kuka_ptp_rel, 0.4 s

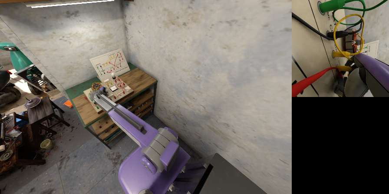R joints -7 78 188 -56 -49 21, 817 -51 906, 3 -68 -73, 100 -2 5, 0, tips 17 39 103, 18 62 104, 6 33 77, -8 29 70, -16 30 61. Torso joints 697. Base. Head -42 50. Camera 14 120 1673, 48 -43 -76, -67 -74 0

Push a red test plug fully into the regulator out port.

PTP_REL {A1 -0.02, A2 -0.33, A3 0.8, A4 -0.23, A5 0.16, A6 0.36}
SET_thumb({thumb_x 0.8, thumb_y 0.9, thumb_z -0.3})
SET_index({index_x 0.8, index_y -2.0, index_z -1.4})
SET_middle({middle_x 0.1, middle_y 1.0, middle_z -2.6})
SET_ring({ring_x 0.2, ring_y -0.1, ring_z -2.5})
SET_little({little_x 0.0, little_y 0.5, little_z -2.3})
